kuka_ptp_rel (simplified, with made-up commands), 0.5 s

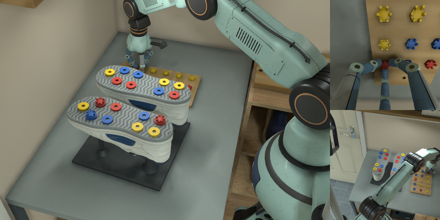R joints 30 62 56 3 56 -93, 565 -339 28, 1 -1 -100, 49 87 0, 18, tips 0 -17 147, 15 9 147, -14 8 147. Torso joints 303. Base. Camera 144 714 895, 21 -69 -70, -95 -30 1

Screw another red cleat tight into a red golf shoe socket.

PTP_REL {A1 0.03, A2 -2.01, A3 0.98, A4 -0.01, A5 1.02, A6 -0.72}
GRIP(2.7)
SET_thumb({thumb_x 0.0, thumb_y -1.1, thumb_z -1.1})
SET_index({index_x 0.4, index_y -0.5, index_z -1.5})
SET_middle({middle_x -0.1, middle_y 0.2, middle_z -1.9})
